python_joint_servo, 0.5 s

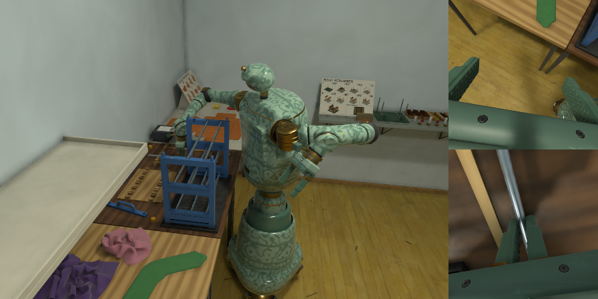R joints 85 71 -101 112 -128 81 49, 412 -368 28, 0 0 -100, -49 -87 0, 10. L joints 86 147 -63 130 140 -70 -9, 243 526 343, 63 0 -78, -18 -97 -15, 110. Torso joints 288. Base. Camera 819 1394 1004, -32 -83 -46, -94 35 2
right.servo_j([1.481, 1.248, -1.770, 1.947, -2.229, 1.417, 0.863])
right.gripper.move(0.010)
left.servo_j([1.509, 2.561, -1.100, 2.261, 2.442, -1.226, -0.161])
left.gripper.move(0.110)
torso.move(0.288)
base.move(0.000, 0.000, 0.000)

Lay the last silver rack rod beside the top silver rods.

right.servo_j([1.553, 1.250, -1.742, 1.983, -2.208, 1.524, 0.788])
right.gripper.move(0.000)
